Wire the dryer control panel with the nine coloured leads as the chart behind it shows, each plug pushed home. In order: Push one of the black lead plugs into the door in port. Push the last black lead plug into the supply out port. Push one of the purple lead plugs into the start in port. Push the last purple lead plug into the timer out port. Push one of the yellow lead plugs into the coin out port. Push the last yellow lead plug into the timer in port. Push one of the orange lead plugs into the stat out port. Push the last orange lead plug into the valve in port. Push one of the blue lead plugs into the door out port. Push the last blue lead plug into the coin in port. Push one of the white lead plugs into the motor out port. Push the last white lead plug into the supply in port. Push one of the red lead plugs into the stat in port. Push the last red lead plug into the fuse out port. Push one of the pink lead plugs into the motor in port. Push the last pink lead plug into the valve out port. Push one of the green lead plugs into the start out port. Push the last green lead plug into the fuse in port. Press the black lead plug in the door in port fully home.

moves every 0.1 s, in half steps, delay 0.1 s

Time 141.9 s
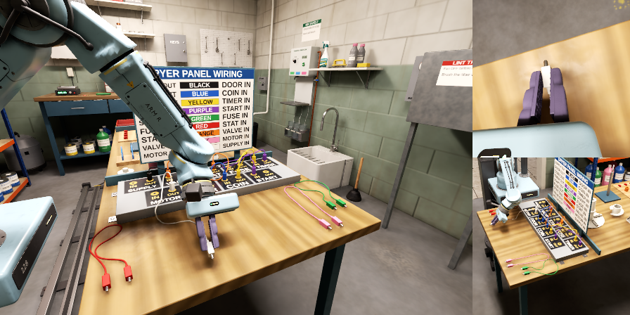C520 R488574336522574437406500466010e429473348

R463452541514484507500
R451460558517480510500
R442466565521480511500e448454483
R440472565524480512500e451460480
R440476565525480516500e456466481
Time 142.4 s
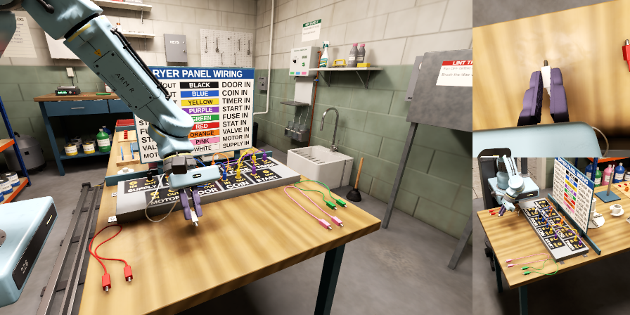C520 R477563349526584452412500452010e416461345

R439478567523480519500e460472481
R440482565526482520500
R442484565526484520500
R442486565526486522500
R442488563525488525500
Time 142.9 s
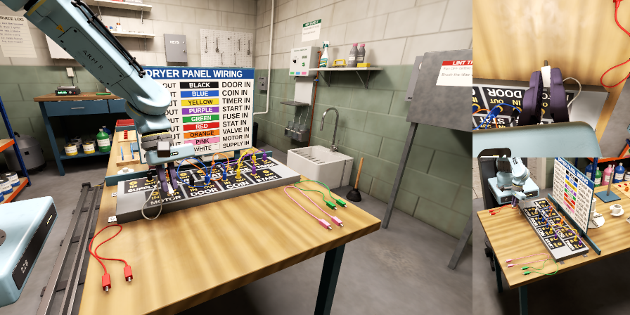C520 R461557367518596477423500436010e406453340

R443494560525488525500
R441494561525488526500
R443496560525490526500
R445498560525492526500
R443500560524492529500
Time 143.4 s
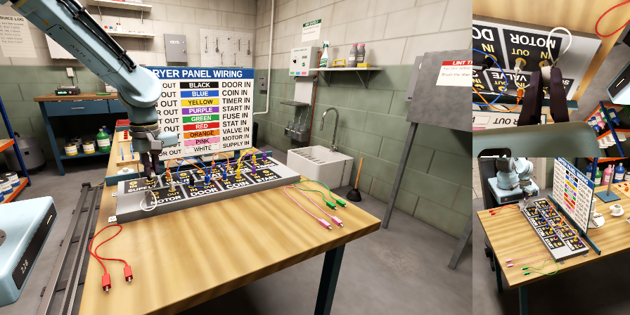C520 R445555384497600501431499427010e405453335

R443500558524492529500
R443502558525494531500e546536471
R441506561525496531500e556544475
R445518558524496529500
R450528552522498527500
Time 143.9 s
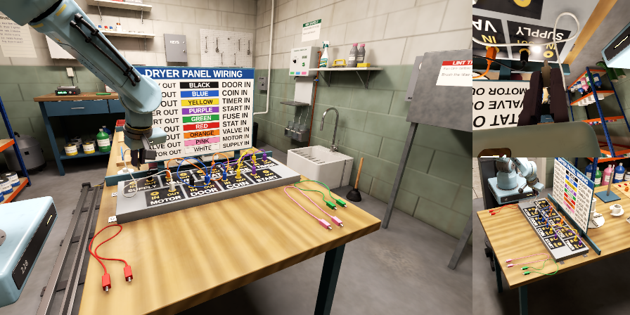C520 R429556400471593522437498422010e415461330

R461540539519498526500
R474550527516498523500
R487550514509500512500
R495542503
R498524501502500499500
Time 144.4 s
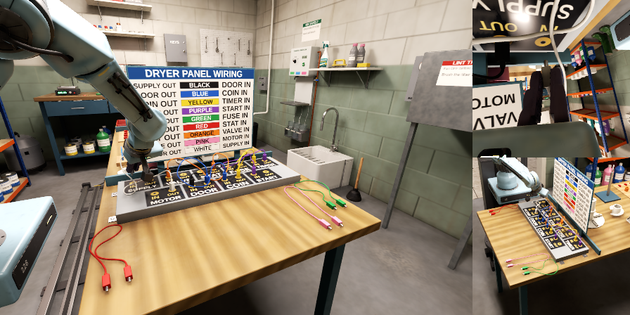C520 R420567409452581535439498421010e432477328

hold
hold
hold
R500506500
R500510500
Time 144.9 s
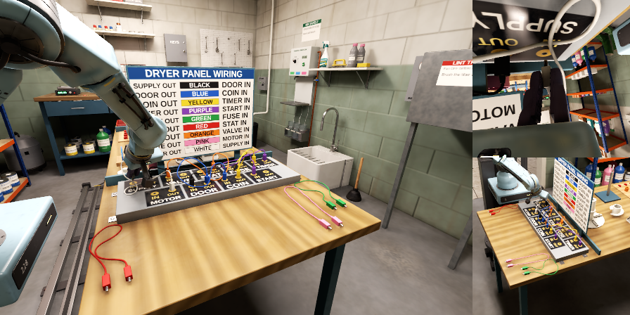C520 R420570410452580536439499421010e433479328

R500512500
R500512500
R500518500
R500522500
R501528498
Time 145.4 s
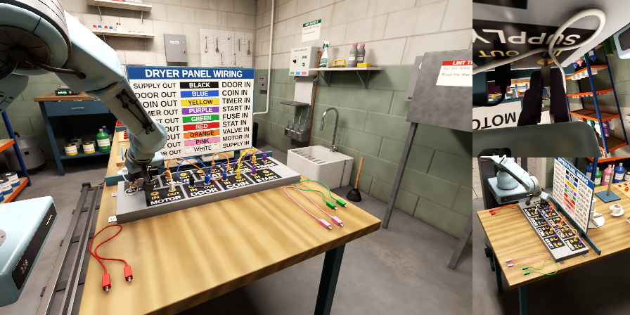C520 R420573410452580536439499421010e435481329

R501532498498500499500
R501530498
R501528498
R501512498
R499498498
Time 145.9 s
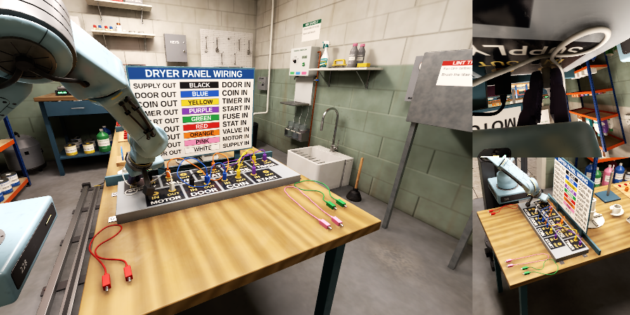C520 R420575410452579537439500421010e437484329

R499494498
hold
R501494498
hold
R501494498500500500512
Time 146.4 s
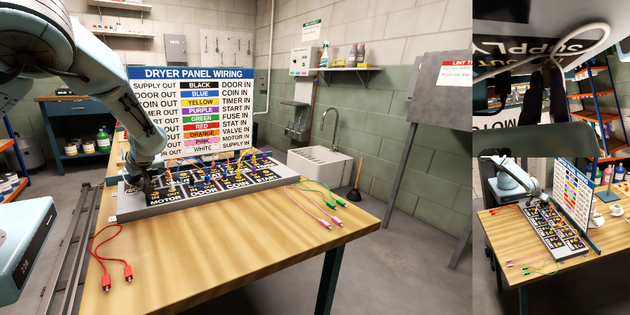C520 R420575410453581535439499421010e435482330

hold
hold
hold
R500498500
R506482492
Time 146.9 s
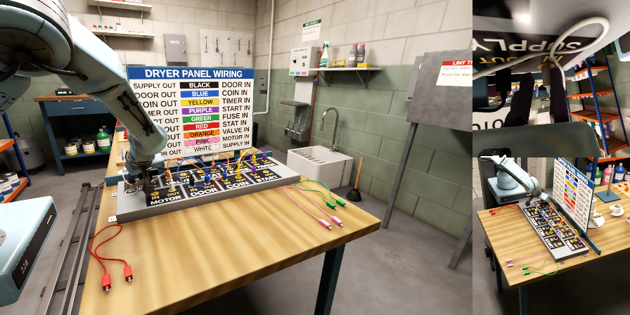C520 R420574409453581535439499421022e435481329

R514462482
R522446474497506497500
R526436473492514492500
R524428473488520487500
R518428473485522483500
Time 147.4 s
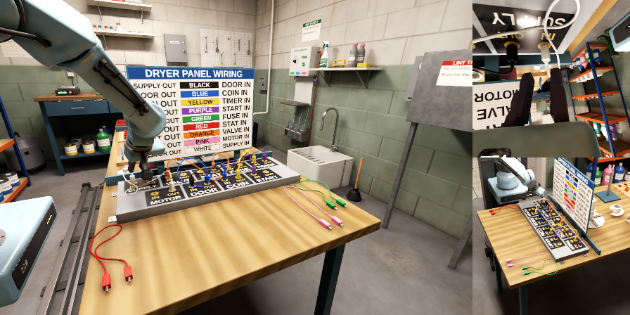C520 R425561404459584535433499425022e427472324

R515434469481522482500
R515442461479522483500
R520460449477522481500
R521480439477520481500
R522494432475518482500
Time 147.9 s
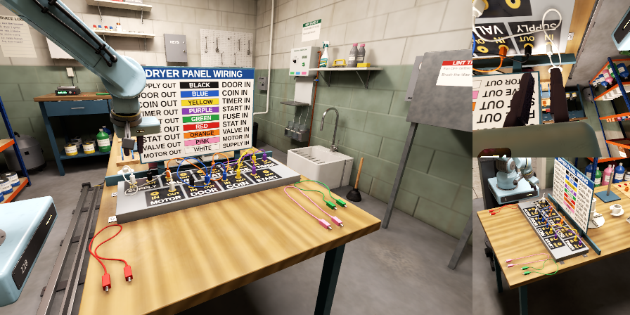C520 R430546392482595524419499442022e401452326

R522506432473516484500
R522514434471516485500
R521518437471516483500
R517520440471514483500
R517524440469512485500
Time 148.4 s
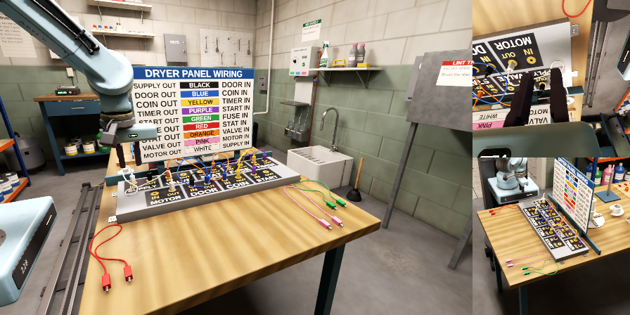C520 R435548374499600500410500456022e388445333

R518524442467510486500
R516524442467510486500
R516524444467508486500
R516526444465508486500
R515528447464506489500
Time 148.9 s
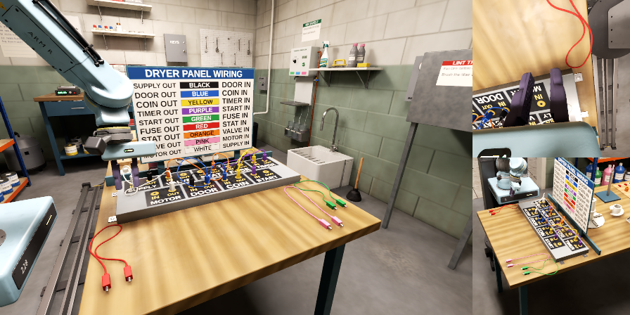C520 R440554358511595470406500465022e390445339

R515528447466506488500
R515532447466506488500e553526515
R514534449464504489500e563534519
R513536453464504489500e567540526
R512540458464502489500
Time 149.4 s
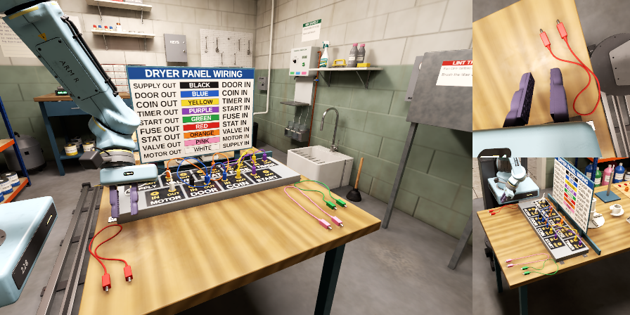C520 R444562343518579441404500471022e403451344

R509544465466502490500
R509546471469502492500
R505544480478500495500
R503540487489500497500
R500524494
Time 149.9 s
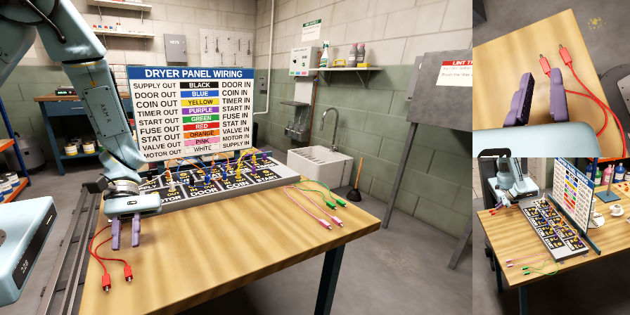C520 R446574335521560423404500473022e421465353

hold
hold
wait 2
R503506495498500501505
R506512490
R509520485
